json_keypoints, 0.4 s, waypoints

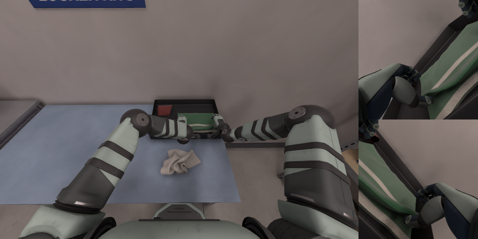R 615 -225 853, 46 2 -89, 89 4 46, 52, tips 13 7 105, 18 71 106, 3 71 105, -10 72 102. L 609 -26 853, 47 2 -88, -88 -4 -47, 51, tips 13 -7 104, 18 -71 105, 3 -71 106, -11 -71 102. Base. Head 0 50. Camera 133 -2 1466, 64 0 -77, 0 -100 0
{"right": {"points": [559.4, -226.8, 959.8, 583.0, -225.9, 836.8, 646.6, -223.3, 870.0], "thumb": [12.6, 6.9, 104.5], "index": [18.0, 71.4, 105.6], "middle": [3.2, 71.3, 105.4], "ring": [-10.3, 71.6, 101.9]}, "left": {"points": [552.9, -29.0, 958.5, 577.7, -27.7, 835.8, 640.7, -24.9, 869.3], "thumb": [12.7, -7.2, 104.2], "index": [17.7, -71.4, 105.4], "middle": [3.3, -71.0, 105.6], "ring": [-10.6, -71.4, 102.5]}, "base": [0.0, 0.0, 0.000], "head": [0.000, 0.872]}

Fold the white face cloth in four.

{"right": {"points": [541.1, -225.9, 1036.2, 563.9, -224.5, 913.1, 627.4, -220.0, 945.6], "thumb": [12.6, 6.3, 104.4], "index": [17.8, 72.3, 105.0], "middle": [3.2, 71.0, 105.5], "ring": [-10.6, 71.8, 101.8]}, "left": {"points": [536.9, -27.3, 1033.9, 561.0, -26.1, 911.1, 623.9, -25.1, 943.9], "thumb": [12.7, -7.2, 104.5], "index": [17.6, -71.0, 105.4], "middle": [3.5, -71.1, 105.7], "ring": [-10.9, -70.9, 102.6]}, "base": [0.1, 0.2, 0.000]}
